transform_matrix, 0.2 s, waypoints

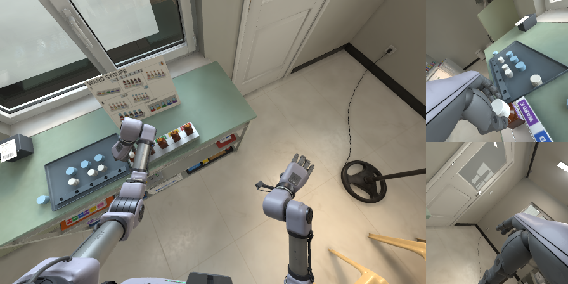R 390 -304 244, 37 -38 -85, 75 -42 52, 96, tips 15 -12 123, 26 105 124, 5 106 125, -16 106 122, -40 102 103. L 414 453 136, 0 0 -100, 64 -77 0, 38, tips 15 -20 125, 23 -73 125, 5 -73 125, -11 -40 66, -27 -37 59. Base. Camera 216 6 916, 36 4 -93, 10 -99 0
right matrix: 0.549 0.749 0.370 0.390 0.825 -0.415 -0.384 -0.304 -0.134 0.516 -0.846 0.244; gripper: 0.096; thumb: 0.015 -0.012 0.123; index: 0.026 0.105 0.124; middle: 0.005 0.106 0.125; ring: -0.016 0.106 0.122; little: -0.040 0.102 0.103
left matrix: 0.767 0.642 0.000 0.414 0.642 -0.767 0.003 0.453 0.002 -0.002 -1.000 0.136; gripper: 0.038; thumb: 0.015 -0.020 0.125; index: 0.023 -0.073 0.125; middle: 0.005 -0.073 0.125; ring: -0.011 -0.040 0.066; little: -0.027 -0.037 0.059
base: 0.000 0.000 0.000

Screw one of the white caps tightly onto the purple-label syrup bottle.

right matrix: 0.549 0.749 0.370 0.390 0.825 -0.416 -0.383 -0.304 -0.134 0.515 -0.846 0.244
left matrix: 0.780 0.625 0.001 0.414 0.625 -0.780 0.003 0.453 0.002 -0.002 -1.000 0.136; gripper: 0.029; thumb: 0.015 -0.025 0.125; index: 0.023 -0.069 0.125; middle: 0.005 -0.068 0.125; little: -0.027 -0.038 0.059
